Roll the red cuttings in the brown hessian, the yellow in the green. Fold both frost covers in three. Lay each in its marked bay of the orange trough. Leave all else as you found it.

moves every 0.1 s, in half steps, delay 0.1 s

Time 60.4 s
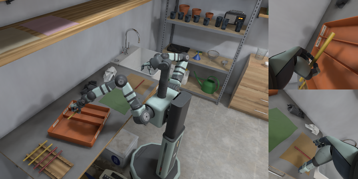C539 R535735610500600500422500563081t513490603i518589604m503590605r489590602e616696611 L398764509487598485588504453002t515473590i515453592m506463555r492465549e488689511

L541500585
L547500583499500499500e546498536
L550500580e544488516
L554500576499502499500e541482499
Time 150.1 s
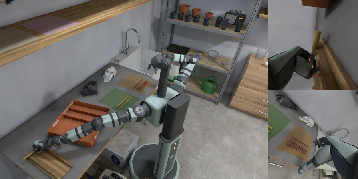C539 R550735614500600500434500575081t513490603i518589604m503590605r489590602e630696602 L339791434446575462581534453000t515470590i516457592m505463556r492465549e449746460

hold
Lt500504500i499496500
L504496501
hold
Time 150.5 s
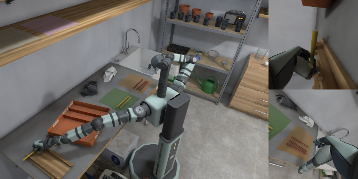C539 R550735614500600500434500575081t513490603i518589604m503590605r489590602e630696602 L339791434446575462581534453000t515472590i516455591m505463556r492465549e449746460

Lr500500501
L503494500t499503500i499494500m500500502r500501503
Lm500501503r500501504
Lm500501503r500501504
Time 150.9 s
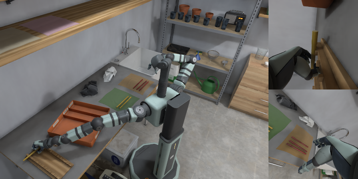C539 R550735614500600500434500575081t513490603i518589604m503590605r489590602e630696602 L339791434446575462581534453005t515475590i515452591m505463557r492465550e449745460

Lt500502500i500497500m500501503r500500503
Lt500503500i500496500m500500502r500500502
Lt500502500m500499503
L503496500t500502500i500497500m500499502r500500501
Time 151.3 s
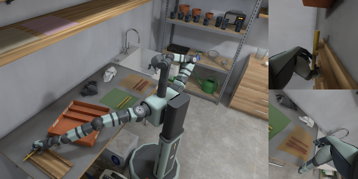C539 R550735614500600500434500575081t513490603i518589604m503590605r489590602e630696602 L339791434446575462581534453012t514479590i515444592m505464561r492466555e449745460

Li499498500
Lt500500501
Lt500499500
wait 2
Lt500497500i500503500
Lt501495500i501505500
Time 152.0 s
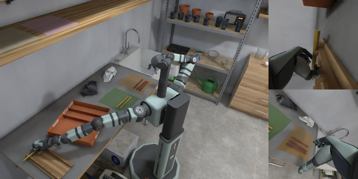C539 R550735614500600500434500575081t513490603i518589604m503590605r489590602e630696602 L339791434446575462581534453013t514479590i514442592m505464562r492466555e449745460

hold
Lt500497500i500505500
Li501505500
Lt500499500i501505500
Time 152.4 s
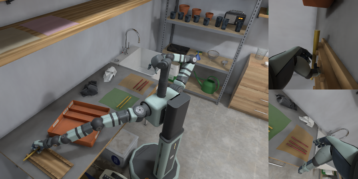C539 R550735614500600500434500575081t513490603i518589604m503590605r489590602e630696602 L339791434446575462581534453006t515474591i515448592m505464562r492466555e449745460

Lt500498500i501505500
Lt500499500i500505500
Lt500500499i500501499
Lt500498498i500502498m500500498r500500498
